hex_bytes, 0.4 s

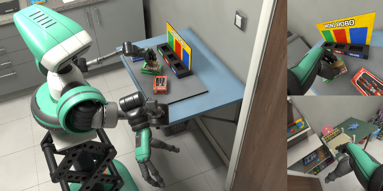R 12 771 500, 71 66 -24, -46 18 -87, 96, tips 15 -12 123, 21 106 124, 4 106 125, -13 107 122, -28 104 102. L -31 1066 1405, 36 93 -3, -43 14 -89, 20, tips 15 -29 124, 21 -64 126, 4 -63 126, -12 -62 122, -28 -61 109. Base. Camera 1179, -6 69 73, 100 8 0

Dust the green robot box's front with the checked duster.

80080080080080080000080080080080080080080080080080080080080080080070A77588D8277E4774F358008008008008008007FF80B7F2800800800800800800800800800
